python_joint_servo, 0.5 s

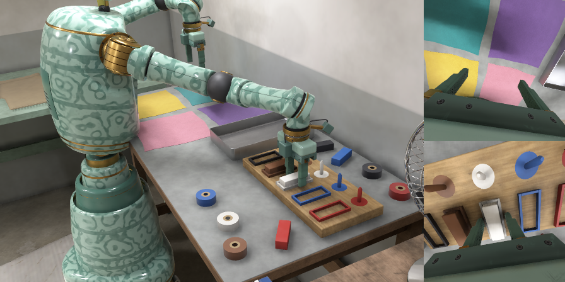R joints 78 30 77 54 80 120 58, 412 -704 48, -1 0 -100, 1 -100 0, 46. L joints 115 7 -89 102 -112 110 -120, 411 -38 200, 0 0 -100, 0 -100 0, 110. Torso joints 253. Base. Camera -167 -1555 689, 34 83 -45, 91 -41 -8
right.servo_j([1.368, 0.529, 1.340, 0.951, 1.397, 2.100, 1.013])
right.gripper.move(0.046)
left.servo_j([2.002, 0.127, -1.545, 1.783, -1.963, 1.919, -2.099])
left.gripper.move(0.110)
torso.move(0.253)
base.move(0.000, 0.000, 0.000)

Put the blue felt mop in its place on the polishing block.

right.servo_j([1.387, 0.527, 1.329, 0.966, 1.368, 2.125, 0.988])
left.servo_j([2.002, 0.128, -1.544, 1.784, -1.963, 1.919, -2.099])
